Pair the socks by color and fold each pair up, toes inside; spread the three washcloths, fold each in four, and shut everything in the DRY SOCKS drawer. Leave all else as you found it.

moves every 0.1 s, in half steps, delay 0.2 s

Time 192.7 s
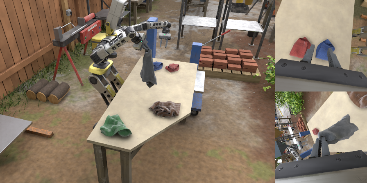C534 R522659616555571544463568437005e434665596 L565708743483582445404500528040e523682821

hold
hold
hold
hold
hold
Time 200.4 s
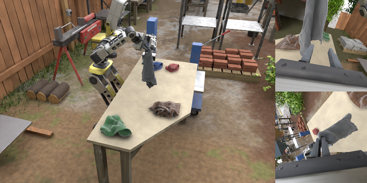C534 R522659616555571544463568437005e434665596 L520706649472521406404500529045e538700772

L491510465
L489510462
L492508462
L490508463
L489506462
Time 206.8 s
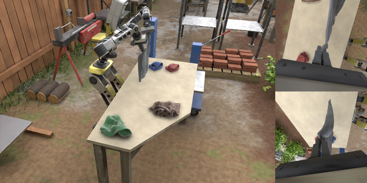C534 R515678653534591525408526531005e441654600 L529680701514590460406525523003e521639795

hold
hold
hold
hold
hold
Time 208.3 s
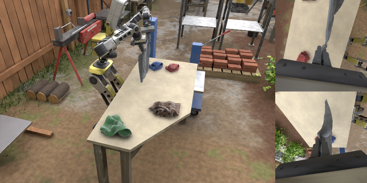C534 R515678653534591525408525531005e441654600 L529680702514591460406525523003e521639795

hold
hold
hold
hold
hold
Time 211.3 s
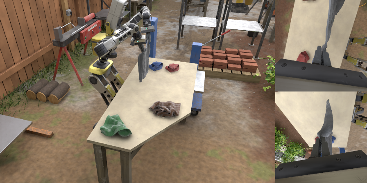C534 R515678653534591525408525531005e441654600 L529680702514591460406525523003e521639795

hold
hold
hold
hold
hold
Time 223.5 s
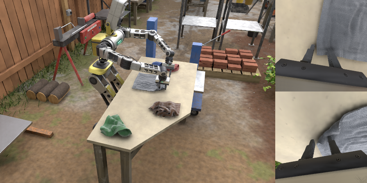C534 R557759641509594533404500529040e483687614 L572760689490594467404500528040e539687765

R505470478497500492500 L516472506498498494500
R504464473497500492500 L515464505497498492500
R500462471493502497500 L510458501503500493500
R496458469489502502500 L503454498507500496500
R494458473486500504500 L498452494508500497500
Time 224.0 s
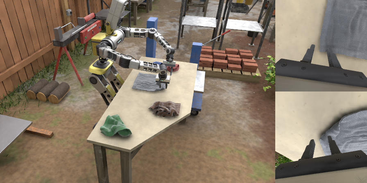C534 R558752636514594531404505529040e481683612 L575753690495594466404505527040e540683767

R495458477484500505500 L496452493511500498500
R490456485484500508500 L492452491513500501500
R486456490486500512500 L486456490512500504500
R487464494489500512500 L486466493510500505500
R491476497491500508500 L488476493509502503500
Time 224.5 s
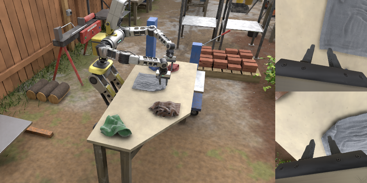C534 R556740630509598518404504529040e480675612 L574740688496597475404503528040e539675763

R494488499 L493486497
L496496498
hold
hold
hold
R495512508496494501516
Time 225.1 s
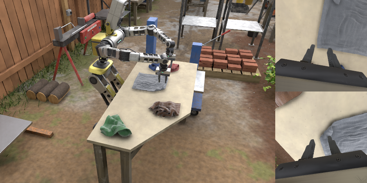C534 R555736629504599513404500529040e481671614 L572736687494598480404500529040e538672759

R492524517491488501500
R489538527488480503500
R487546528483476504500
R487548528481474503500
R489544527481474500500
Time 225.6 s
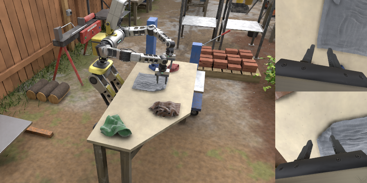C534 R553742633502600506402500518056e482672614 L572736687494598480404500529040e538673759

R492542524482478502500e519500521
R493540522484482501500 Le497492499
R495534515486486500500
R497532509488490500500
R498528504494494502500
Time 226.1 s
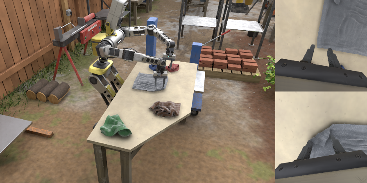C534 R550753639501599490400501497056e487673619 L572736687494598480404500529040e538672759

R501524502
R500516500
R500510500
R500504500
hold
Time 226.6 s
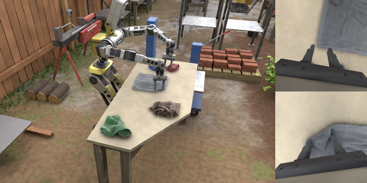C534 R550759640501599486400500494056e489675621 L572736687494598480404500529040e538672759

hold
R500502500500500500494
hold
R499502498500500500494
hold
R500500500500500500494
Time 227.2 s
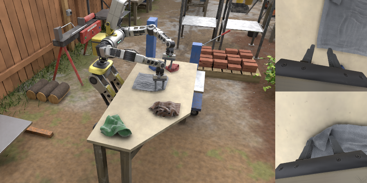C534 R550760640501599486400500494046e489676621 L572736687494598480404500529040e538672759

R500500500
R500500500500500500494
hold
R500502500500500500494
hold
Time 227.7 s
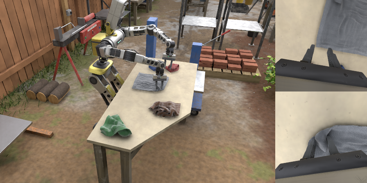C534 R550760640501599486400500494034e489676621 L572736687494598480404500529040e538672759

R500502500501500502494
hold
R500500500500500500494
hold
R500502500500500500494
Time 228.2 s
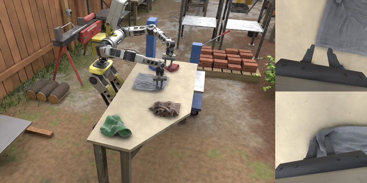C534 R550760640501599487400500494017e489676621 L572736687494598480404500529040e538672759

hold
R500502500500500500496
hold
R500502500500500500497
hold
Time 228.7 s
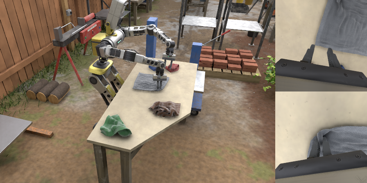C534 R550760640501599486400500494009e489676621 L572736687494598480404500529040e538672759

R500502500500500500497
hold
hold
R499502498500500500540
R499504498500500500540
R500504500500500500540
R500502500500500500511
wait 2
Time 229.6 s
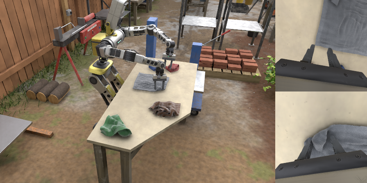C534 R550760640501599486400500494055e489676621 L571736687494598480404500529040e538672759

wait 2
R500482500
R500464500
R500456500
R501458502
R501474502
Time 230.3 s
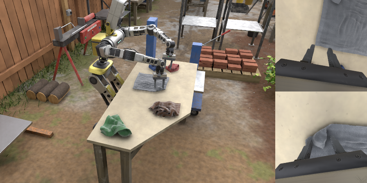C534 R550755640501599486400500494056e488674621 L572736687494598480404500529040e538672759

hold
hold
R501504504504494502494
R500508512508486502500
R500512519511478502500
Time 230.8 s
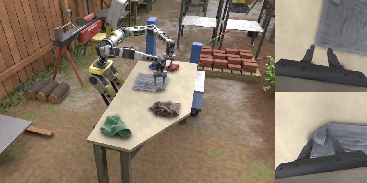C534 R550751640501599486400500493055e487671620 L572736687494598480404500529040e538672759

R501516521514474503500
R501518516514474503500
R501520509513480501500
R501522504508488502500
R500522500
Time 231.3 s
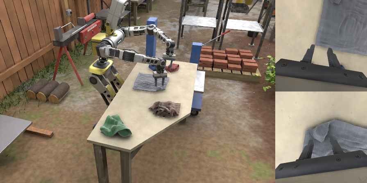C534 R550754645500600498404500473050e487675619 L572736687494598480404500529040e538672759

R500518500
R500514500
hold
hold
hold
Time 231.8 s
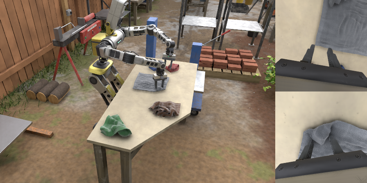C534 R550759645500600500405500470050e488679619 L572736687494598480404500529040e538672759

R500500500500500500494
hold
R500500500500500500494
hold
R498500501500500500494
hold
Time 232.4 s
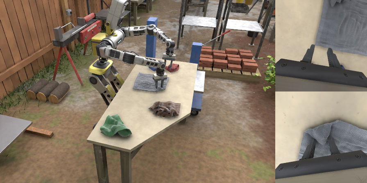C534 R550759645500600500405500470038e488679619 L572736687494598480404500529040e538672759

R500500500500500500494
hold
R500500500500500500494
hold
R500500500500500500494
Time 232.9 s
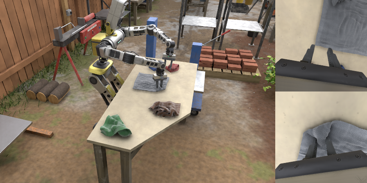C534 R550759645500600500405500470026e488679619 L572736687494598480404500529040e538672759

hold
R500500500500500500495
hold
R500500500500500500497
hold
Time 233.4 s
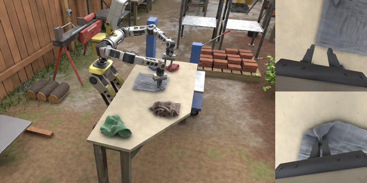C534 R550759645500600500405500470008e488679619 L572736687494598480404500529040e538672759

hold
hold
R500500500500500500497
hold
hold
R501494497502500499504
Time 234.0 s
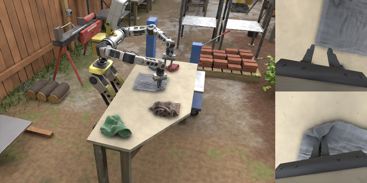C534 R550759645500600500405500470004e488679619 L572736687494598480404500529040e538672759

R501488494504500499500
R502480492507500500500
R503476491510500501500
R504476488510500501500
R503480483512500500500
R504482481514498500500
